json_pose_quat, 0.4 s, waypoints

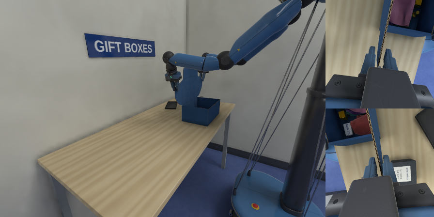R 645 -251 275, 1 41 -91, 100 -2 0, 17. L 652 229 274, 0 -41 -91, -100 2 0, 21. Base. Camera 156 1139 471, 53 -79 -31, -83 -55 -4
{"right": {"position": [0.645, -0.251, 0.275], "rotation": [0.145, -0.699, -0.684, -0.148], "gripper": 0.017}, "left": {"position": [0.652, 0.229, 0.274], "rotation": [0.146, 0.686, -0.698, 0.147], "gripper": 0.021}, "base": [0.000, 0.000, 0.000]}

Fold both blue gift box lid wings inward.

{"right": {"position": [0.646, -0.251, 0.274], "rotation": [0.146, -0.698, -0.686, -0.147], "gripper": 0.013}, "left": {"gripper": 0.015}, "base": [0.000, 0.000, -0.001]}
